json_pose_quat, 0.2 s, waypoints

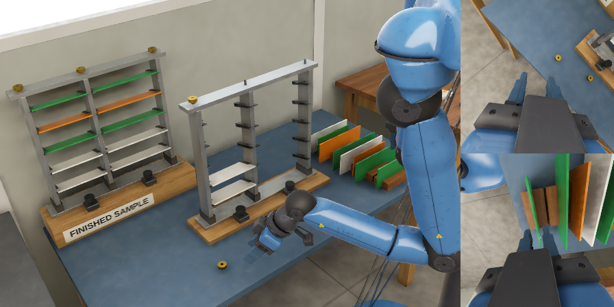R 145 -507 147, 2 0 -100, 87 -50 2, 24. L 413 232 205, 59 3 -81, 12 -99 6, 42. Base. Camera 19 1063 1074, 39 -76 -52, -90 -42 -7
{"right": {"position": [0.145, -0.507, 0.147], "rotation": [0.005, 0.865, 0.501, 0.007], "gripper": 0.024}, "left": {"position": [0.413, 0.232, 0.205], "rotation": [0.008, 0.949, 0.065, 0.310], "gripper": 0.042}, "base": [0.000, 0.000, 0.000]}

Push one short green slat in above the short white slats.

{"right": {"position": [0.141, -0.510, 0.125], "rotation": [0.001, 0.865, 0.502, 0.001]}}
